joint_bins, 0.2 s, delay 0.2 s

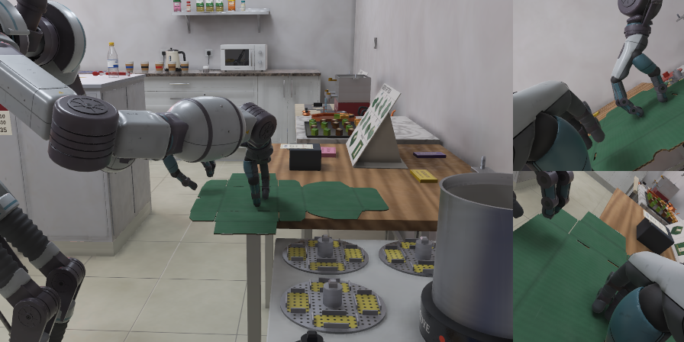R joints 91 38 -76 92 90 -55 -42, 734 -38 74, 6 0 -100, 8 100 0, 44, tips 22 26 153, 30 90 154, 6 90 155. L joints 26 34 -45 136 -41 -66 63, 554 80 93, 63 0 -78, -78 0 -63, 44, tips 21 -26 154, 30 -90 155, 6 -90 155. Torso joints 427. Base. Camera 798 -1400 492, -5 97 -25, 100 5 -1

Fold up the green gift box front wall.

127 128 128 127 128 129 127 93 128 128 128 128 128 128 128 128 128 126 126 128 124 125 131 131 94 128 128 128 128 128 128 128 128 128 128 128 128 128
